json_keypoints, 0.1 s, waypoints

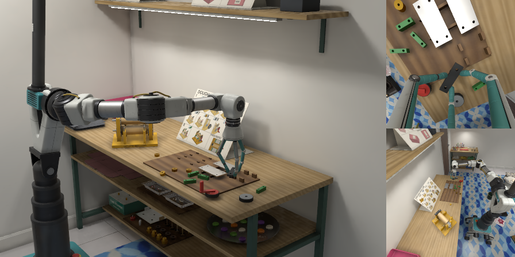R 586 -589 878, 0 1 -100, 55 -84 0, 38, tips 0 -15 199, 25 18 200, -25 18 200. Base. Camera -722 -2021 1663, 58 76 -29, 79 -61 -1
{"arm": {"points": [585.9, -589.7, 997.6, 570.2, -564.6, 877.7, 602.1, -613.4, 877.5], "thumb": [0.0, -15.2, 199.3], "index": [25.0, 18.0, 199.9], "middle": [-25.0, 17.7, 200.0]}, "base": [0.0, 0.0, 0.000]}

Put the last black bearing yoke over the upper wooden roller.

{"arm": {"points": [581.0, -523.9, 1012.5, 568.9, -506.0, 892.5, 592.8, -542.4, 892.6], "thumb": [0.0, -8.5, 197.3], "index": [24.8, 14.3, 199.6], "middle": [-24.7, 14.0, 199.7]}, "base": [-0.1, -0.6, 0.000]}
